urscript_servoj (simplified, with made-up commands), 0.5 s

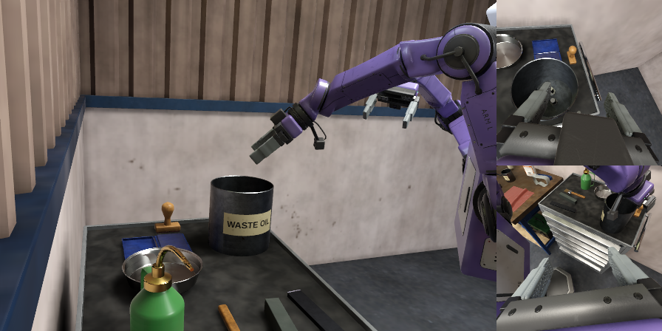R joints 142 67 85 124 122 77 -43, 339 -87 316, 16 73 -66, 99 -11 12, 94. L joints 162 -4 25 96 -41 -50 93, 611 125 216, 68 25 -69, 37 -93 4, 94. Torso joints 745. Camera 232 1030 405, 40 -89 -22, -91 -42 6
right: servoj([2.4843, 1.1763, 1.4762, 2.1691, 2.1216, 1.3402, -0.7592])
right: rq_move(0)
left: servoj([2.8313, -0.0652, 0.4340, 1.6727, -0.7229, -0.8746, 1.6315])
left: rq_move(0)
set_torso([0.745])

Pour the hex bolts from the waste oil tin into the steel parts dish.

right: servoj([2.4834, 1.1757, 1.4756, 2.1681, 2.1214, 1.3401, -0.7601])
left: servoj([2.7710, -0.0904, 0.3944, 1.6557, -0.7672, -0.8091, 1.6421])
left: rq_move(72)
